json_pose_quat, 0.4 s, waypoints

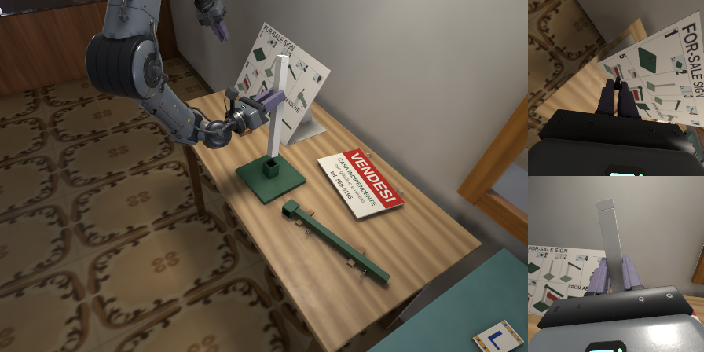R 257 -263 287, 90 39 20, 35 -91 22, 25. L 196 207 250, 43 4 -90, 78 -53 34, 12. Base. Camera 2 -992 790, 20 65 -74, 96 -27 3
{"right": {"position": [0.257, -0.263, 0.287], "rotation": [0.070, -0.600, -0.198, -0.772], "gripper": 0.025}, "left": {"position": [0.196, 0.207, 0.250], "rotation": [0.088, 0.851, 0.477, 0.202], "gripper": 0.012}, "base": [0.000, 0.000, 0.000]}

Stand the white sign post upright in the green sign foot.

{"right": {"position": [0.253, -0.263, 0.251], "rotation": [0.076, -0.598, -0.198, -0.773], "gripper": 0.001}, "left": {"gripper": 0.000}}
